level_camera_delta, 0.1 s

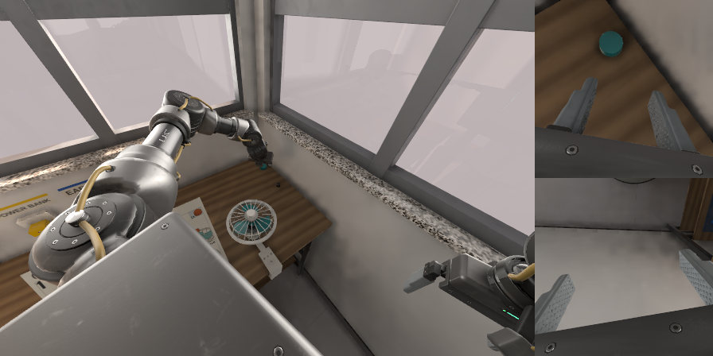R 312 377 56, 0 100 0, -77 0 64, 110. L -19 588 707, 12 83 55, 97 1 -22, 54. Base. Head 40 45. Camera 713, 0 70 71, 100 0 0

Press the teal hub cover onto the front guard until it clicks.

R500500500 L490530535500500500500 B500500500
